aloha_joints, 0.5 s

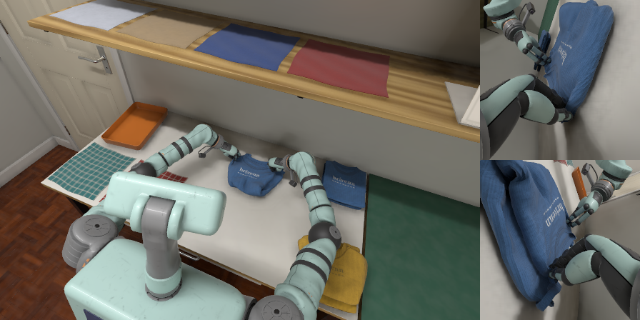R joints 82 34 -47 54 111 -66 -52, 718 -79 829, 37 5 -93, 7 99 8, 0, tips 13 34 104, 19 41 105, 4 36 104. L joints 76 35 -37 54 111 -70 -57, 717 108 818, 37 -11 -92, -7 99 -15, 0, tips 12 -31 106, 18 -43 106, 3 -43 107. Torso joints 145. Base. Camera 4 -168 1641, 64 22 -74, 38 -92 5
[1.327, 0.605, -0.653, 0.935, 1.936, -1.214, -0.986, 0.00, 0.012, -0.031, 0.106, 0.018, -0.043, 0.106, 0.003, -0.043, 0.107, 1.429, 0.600, -0.824, 0.936, 1.938, -1.151, -0.907, 0.00, 0.013, 0.034, 0.104, 0.019, 0.041, 0.105, 0.004, 0.036, 0.104, 0.145, 0.000, 0.000, 0.000]

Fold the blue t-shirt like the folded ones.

[1.362, 0.649, -0.682, 0.989, 1.997, -1.242, -0.900, 0.00, 0.019, -0.075, 0.078, 0.013, -0.013, 0.087, 0.005, -0.024, 0.095, 1.430, 0.631, -0.787, 0.974, 2.006, -1.195, -0.875, 0.00, 0.018, 0.072, 0.079, 0.014, 0.014, 0.087, 0.005, 0.025, 0.097, 0.146, 0.000, 0.000, 0.000]
